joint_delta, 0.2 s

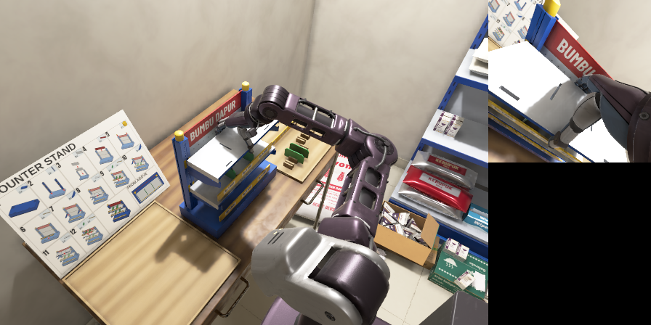R joints 142 92 -122 108 81 -72 22, 439 -419 260, 4 1 -100, 100 -7 4, 81, tips 12 -14 100, 17 98 97, 4 97 101, -11 98 97, -24 94 81. Torso joints 571. Base. Camera 68 143 873, 36 -60 -72, -85 -52 0

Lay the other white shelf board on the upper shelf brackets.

R492499496501495511503500t498526505i500490504m501485502r499496502l500500500 B500500500
